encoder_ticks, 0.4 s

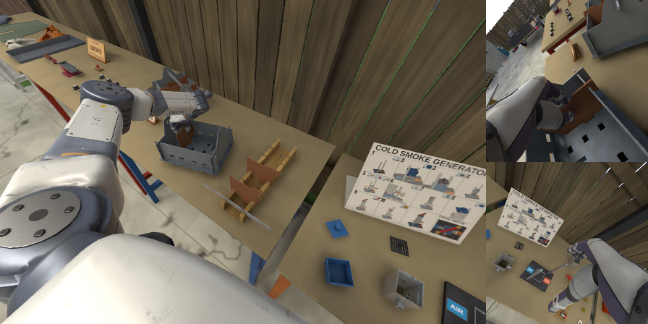R joints -43 80 89 118 93 -98 18, 363 -467 508, 0 0 -100, 100 0 0, 96, tips 15 -12 123, 21 106 124, 4 106 125, -13 107 122, -28 104 102. L joints 76 56 -107 58 55 -72 115, 555 640 119, 1 9 -100, 10 -99 -9, 0, tips 15 -39 124, 20 -53 126, 4 -52 125, -13 -50 121, -27 -49 109. Torso joints 810. Head 33 50. Camera 115 42 717, 54 35 -77, 54 -84 0
1556,2954,3060,3395,3101,929,2256,96,15,-12,123,21,106,124,4,106,125,-13,107,122,-28,104,102,2912,2691,826,2706,2672,1228,3356,0,15,-39,124,20,-53,126,4,-52,125,-13,-50,121,-27,-49,109,810,2422,2617

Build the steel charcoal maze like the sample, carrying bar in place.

1556,2953,3061,3395,3101,929,2255,96,15,-12,123,21,106,124,4,106,125,-13,107,122,-28,104,102,2899,2683,828,2693,2671,1239,3360,0,15,-56,118,20,-40,121,4,-52,125,-12,-47,120,-28,-49,109,810,2422,2617
